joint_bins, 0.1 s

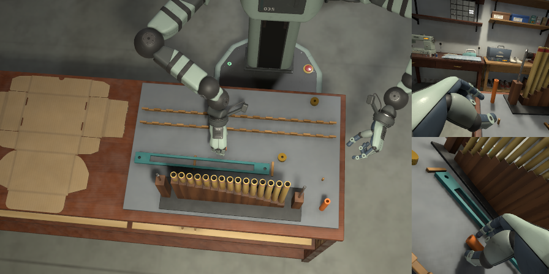R joints 87 42 80 108 57 39 -34, 528 -155 27, 2 3 -100, 100 2 2, 18, tips 13 17 105, 12 60 106, 5 36 63, -9 34 56. L joints 133 45 -7 112 -42 14 -11, 545 250 146, 33 -77 -54, -94 -33 -10, 20, tips 13 -17 104, 13 -62 105, 5 -37 62, -9 -34 55. Torso joints 680. Base. Camera 1066 -74 1664, -33 -8 -94, -10 99 -5

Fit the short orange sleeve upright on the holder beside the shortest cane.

128 128 128 128 128 128 128 33 128 129 128 128 127 128 128 128 128 128 128 128 128 128 128 128 128 128 128 62 128 128 128 128 128 128 128 128 128 128 128 128 128 128 128 128
